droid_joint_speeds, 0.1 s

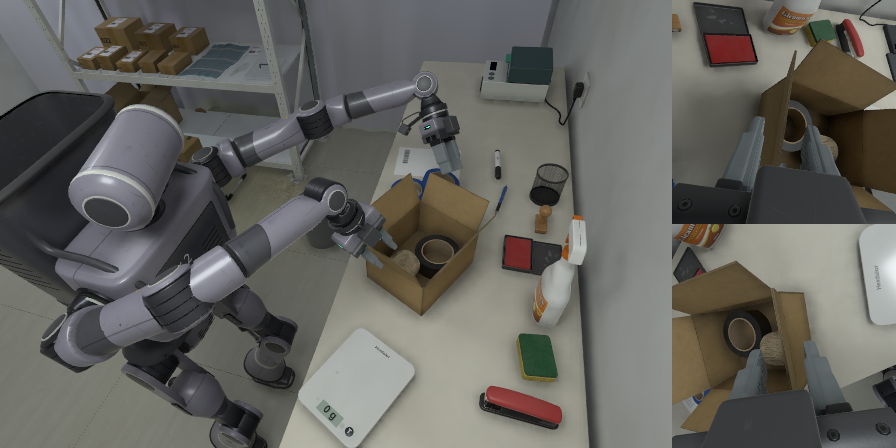R joints 121 -9 -107 57 -70 68 -85, 543 100 232, 42 20 -88, -42 -82 -39, 38. L joints 103 40 -87 26 126 -83 -30, 643 400 232, 44 -56 -70, -42 -82 39, 38. Torso joints 340. Camera 691 -423 915, -29 62 -73, 94 31 -11

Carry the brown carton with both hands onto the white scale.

[-0.14, -0.10, -0.07, -0.07, -0.07, -0.11, 0.03, 0.59, -0.14, 0.13, 0.03, 0.42, -0.02, 0.26, 0.16, 0.59, 0.000]
